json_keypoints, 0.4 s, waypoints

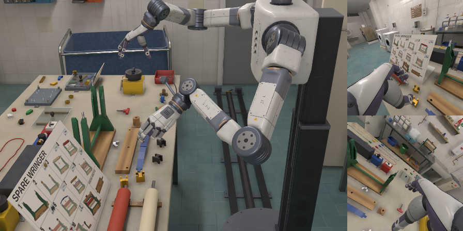R 607 -148 345, 0 0 -100, 100 0 0, 96, tips 15 -12 123, 21 106 124, 4 106 125, -13 107 122, -28 104 102. L 525 250 186, 50 -9 -86, -45 -88 -17, 44, tips 15 -17 124, 24 -76 125, 7 -76 125, -10 -40 66, -21 -39 60. Base. Camera 362 1465 882, 5 -89 -45, -100 -5 -2
{"right": {"points": [606.9, -148.5, 464.7, 549.0, -148.5, 344.7, 665.0, -148.5, 344.7], "thumb": [14.9, -12.0, 123.1], "index": [21.1, 105.6, 124.2], "middle": [3.9, 106.3, 125.3], "ring": [-12.6, 106.7, 121.6], "little": [-28.1, 104.3, 102.2]}, "left": {"points": [464.5, 260.5, 289.0, 510.4, 221.7, 180.4, 539.2, 277.6, 191.3], "thumb": [15.0, -17.3, 124.0], "index": [23.8, -76.1, 125.2], "middle": [6.7, -76.3, 124.9], "ring": [-9.7, -40.4, 66.4], "little": [-20.9, -39.3, 59.9]}, "base": [0.0, 0.0, 0.000]}

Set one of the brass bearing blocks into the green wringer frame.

{"right": {"points": [607.0, -148.5, 464.7, 549.0, -148.4, 344.7, 665.0, -148.4, 344.7]}, "left": {"points": [442.9, 238.5, 200.5, 518.7, 210.0, 106.3, 522.3, 273.9, 111.8], "thumb": [15.2, -16.9, 124.1], "index": [23.8, -76.1, 124.9], "middle": [6.8, -76.5, 124.9], "ring": [-9.8, -40.4, 66.6], "little": [-20.6, -39.3, 60.1]}}
